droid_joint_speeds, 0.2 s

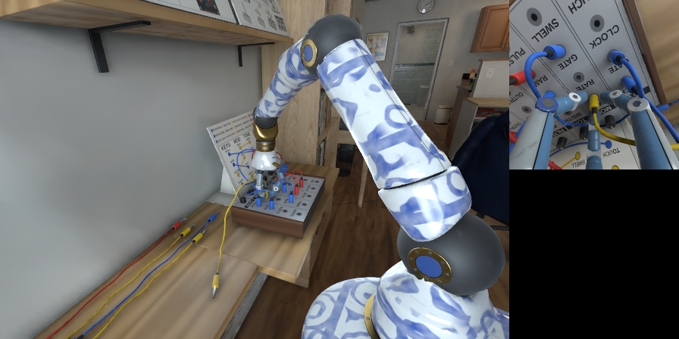R joints 20 34 -14 91 10 55 -73, 499 -252 76, 2 0 -100, 81 59 1, 23, tips 0 -20 147, 16 9 146, -17 10 146. Torso joints 523. Base. Camera 120 356 459, 53 -76 -39, -83 -56 -4

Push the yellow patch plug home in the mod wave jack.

[0.00, 0.00, 0.00, 0.00, 0.00, 0.00, 0.00, 0.80, 0.000, 0.007, -0.003, 0.007, 0.003, 0.001, 0.008, -0.005, -0.005, 0.000, 0.000, 0.000, 0.00]
